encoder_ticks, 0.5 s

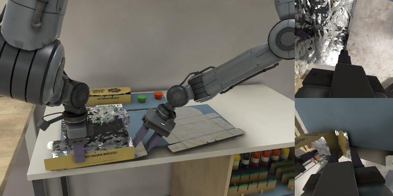R joints -23 -3 -11 79 -28 -33 52, 247 -8 895, 24 54 -81, -33 -74 -59, 40. L joints -3 23 -32 83 -43 -62 -40, 297 192 907, -2 1 -100, -92 40 2, 0. Torso joints 757. Base. Camera -330 463 1387, 70 -60 -39, -64 -77 2
1781,2017,1924,2952,1730,1673,2643,40,2017,2312,1688,2993,1561,1337,1592,0,757,0,0,2048

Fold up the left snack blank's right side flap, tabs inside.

1765,2008,1895,3020,1781,1639,2620,40,2017,2313,1688,2993,1561,1337,1592,0,757,0,0,2048
